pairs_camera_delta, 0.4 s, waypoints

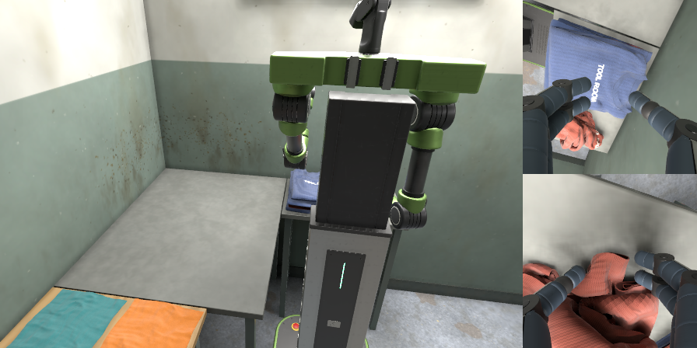R 577 188 1650, 1 78 63, -98 15 -16, 52, tips 0 -35 145, 12 34 146, -12 34 146. L 208 -220 1700, -2 91 41, -8 -41 91, 40, tips 0 29 145, 12 -28 146, -12 -28 146. Base. Camera 1760, 2 -89 -46

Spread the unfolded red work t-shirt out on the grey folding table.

R: position x=+1 y=+6 z=+8 grip=+1 thumb thumb_x=+0 thumb_y=+0 thumb_z=+0 index index_x=+0 index_y=+0 index_z=+0 middle middle_x=+0 middle_y=+0 middle_z=+0 | L: position x=+0 y=+0 z=+0 grip=+1 thumb thumb_x=+0 thumb_y=+0 thumb_z=+0 index index_x=+0 index_y=+0 index_z=+0 middle middle_x=+0 middle_y=+0 middle_z=+0 | base forward=+0 left=+0 turn_left=+0.0
